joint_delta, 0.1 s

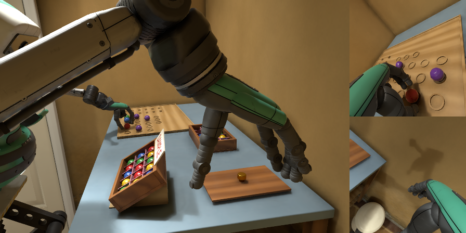R joints 114 82 -76 108 -97 81 -154, 520 -377 216, 0 0 -100, 100 0 0, 96, tips 15 -12 123, 21 106 124, 4 106 125, -13 107 122, -28 104 102. L joints 93 121 -94 137 36 -51 72, 395 495 34, 20 12 -97, -81 -54 -23, 39, tips 14 -20 124, 24 -73 126, 6 -74 125, -10 -40 66, -22 -39 60. Torso joints 172. Base. Camera 379 -637 377, 21 94 -28, 97 -23 -5

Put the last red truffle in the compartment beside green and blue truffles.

Ri500500500r500500500 L498498492499489504508499t500500500i500500500m500500500r500500499l500500500 B500500500
